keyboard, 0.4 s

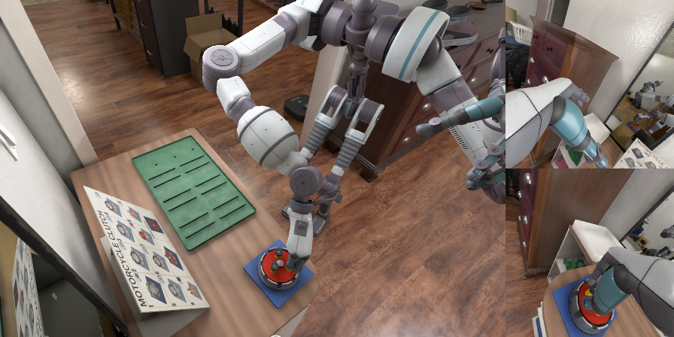R 171 804 380, -1 100 -4, -23 -4 -97, 14, tips 21 34 153, 23 82 155, 8 54 93. L 382 342 382, -82 54 -19, -17 9 98, 119, tips 21 14 152, 30 -130 154, 6 -130 154. Base. Camera 899, 4 73 68, 100 -5 0

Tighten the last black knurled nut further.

R> a29 s4 x1
